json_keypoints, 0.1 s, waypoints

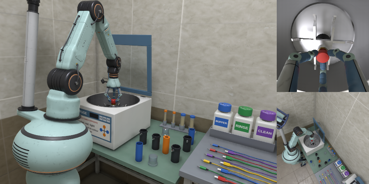R 376 49 923, 0 0 -100, 90 -43 0, 30, tips 0 -23 146, 20 11 146, -20 12 146. Base. Camera -602 -764 1296, 82 52 -24, 54 -84 4
{"arm": {"points": [375.2, 48.7, 1042.5, 353.0, 59.7, 922.5, 398.2, 38.0, 922.6], "thumb": [0.0, -23.0, 145.6], "index": [19.8, 11.1, 145.8], "middle": [-19.9, 12.3, 145.6]}, "base": [0.0, 0.0, 0.000]}

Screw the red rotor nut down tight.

{"arm": {"points": [375.0, 48.6, 1043.6, 365.3, 63.0, 923.6, 385.6, 33.9, 923.7], "thumb": [0.0, -9.9, 140.1], "index": [1.5, 1.1, 136.5], "middle": [-4.0, 1.7, 137.3]}, "base": [0.2, -0.1, -0.001]}
